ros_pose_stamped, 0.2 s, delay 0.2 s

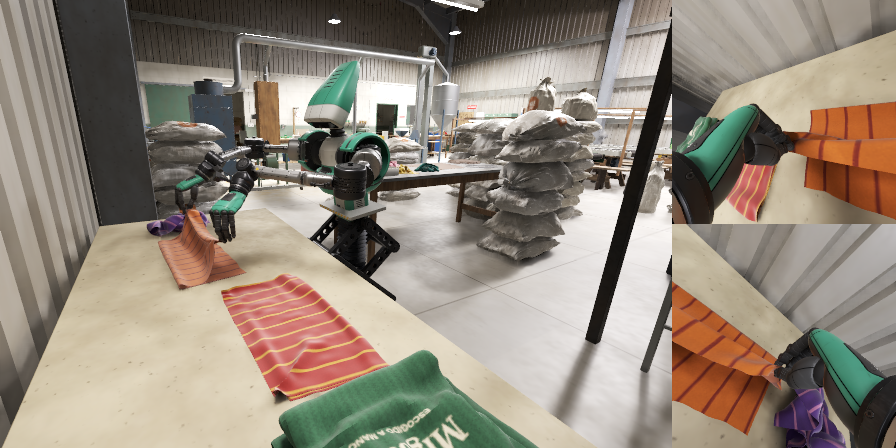R 649 -117 947, 14 1 -99, 98 12 14, 0, tips 17 42 125, 22 54 126, 4 47 125, -12 47 122, -28 49 109. L 592 262 944, 9 7 -99, -76 -63 -11, 0, tips 12 -48 122, 21 -43 123, 2 -52 127, -13 -47 122, -28 -49 109. Base. Camera 755 1227 1268, -47 -83 -29, -87 49 1
right_pose: {position: {x: 0.6494, y: -0.1172, z: 0.9471}, orientation: {x: 0.660, y: 0.748, z: 0.049, w: 0.049}}
right_gripper: {position: 0.0000}
right_thumb: {thumb_x: 0.0168, thumb_y: 0.0422, thumb_z: 0.1247}
right_index: {index_x: 0.0225, index_y: 0.0543, index_z: 0.1265}
right_middle: {middle_x: 0.0036, middle_y: 0.0472, middle_z: 0.1254}
right_ring: {ring_x: -0.0124, ring_y: 0.0473, ring_z: 0.1217}
right_little: {little_x: -0.0280, little_y: 0.0488, little_z: 0.1089}
left_pose: {position: {x: 0.5922, y: 0.2618, z: 0.9439}, orientation: {x: -0.904, y: 0.424, z: -0.024, w: 0.051}}
left_gripper: {position: 0.0000}
left_thumb: {thumb_x: 0.0121, thumb_y: -0.0484, thumb_z: 0.1218}
left_index: {index_x: 0.0209, index_y: -0.0433, index_z: 0.1231}
left_middle: {middle_x: 0.0018, middle_y: -0.0520, middle_z: 0.1275}
left_ring: {ring_x: -0.0128, ring_y: -0.0465, ring_z: 0.1218}
left_little: {little_x: -0.0279, little_y: -0.0492, little_z: 0.1093}
base: {forward: 0.0000, left: 0.0000, turn_left: 0.000}

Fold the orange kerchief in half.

right_pose: {position: {x: 0.6827, y: -0.1133, z: 0.9692}, orientation: {x: 0.659, y: 0.745, z: 0.079, w: 0.071}}
right_thumb: {thumb_x: 0.0210, thumb_y: 0.0812, thumb_z: 0.1024}
right_index: {index_x: 0.0191, index_y: 0.0308, index_z: 0.1150}
right_middle: {middle_x: 0.0047, middle_y: 0.0364, middle_z: 0.1190}
right_ring: {ring_x: -0.0124, ring_y: 0.0478, ring_z: 0.1217}
right_little: {little_x: -0.0279, little_y: 0.0488, little_z: 0.1089}
left_pose: {position: {x: 0.6287, y: 0.2630, z: 0.9686}, orientation: {x: -0.890, y: 0.449, z: -0.035, w: 0.070}}
left_thumb: {thumb_x: 0.0199, thumb_y: -0.0786, thumb_z: 0.1035}
left_index: {index_x: 0.0181, index_y: -0.0272, index_z: 0.1141}
left_middle: {middle_x: 0.0056, middle_y: -0.0358, middle_z: 0.1183}
left_little: {little_x: -0.0278, little_y: -0.0492, little_z: 0.1093}
base: {forward: 0.0000, left: -0.0002, turn_left: 0.000}
